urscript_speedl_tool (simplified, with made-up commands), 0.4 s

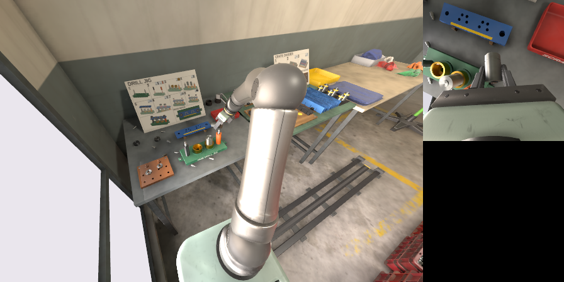R 37 517 622, -41 90 18, 57 10 81, 35. Base. Head -22 46. Camera 600, 0 72 69, 100 0 0

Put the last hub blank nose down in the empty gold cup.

speedl(in_tool([0.039, -0.180, -0.067, 0.04, -1.26, 0.37]), a=5)
rq_move(205)
set_base([0.000, 0.000, 0.000])
set_head([0.00, 0.00])
